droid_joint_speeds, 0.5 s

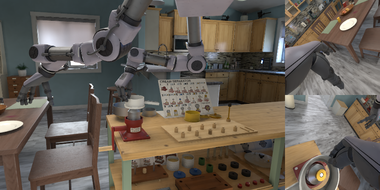R joints -14 22 118 42 -83 -49, 334 -298 1020, -7 -16 -98, 49 85 -17, 0, tips 15 41 123, 21 53 125, 5 51 125, -12 43 56, -28 40 51. L joints 34 -19 55 157 54 -167, 641 -27 1046, 0 0 -100, -100 0 0, 96, tips 15 12 123, 26 -105 124, 5 -106 125, -16 -106 122, -40 -102 103. Torso joints 712. Base. Camera 24 682 1241, 22 -96 -19, -97 -23 0

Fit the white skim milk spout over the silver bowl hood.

[0.09, -0.02, -0.21, 0.13, -0.07, -0.34, 1.00, 0.000, 0.000, 0.000, 0.000, 0.000, 0.000, 0.000, 0.000, 0.000, 0.000, 0.000, 0.000, 0.000, 0.000, 0.000, 0.00, 0.00, 0.00, 0.00, 0.00, 0.00, 0.00, 0.000, 0.000, 0.000, 0.000, 0.000, 0.000, 0.000, 0.000, 0.000, 0.000, 0.000, 0.000, 0.000, 0.000, 0.000, 0.000, 0.000, 0.000, 0.000]
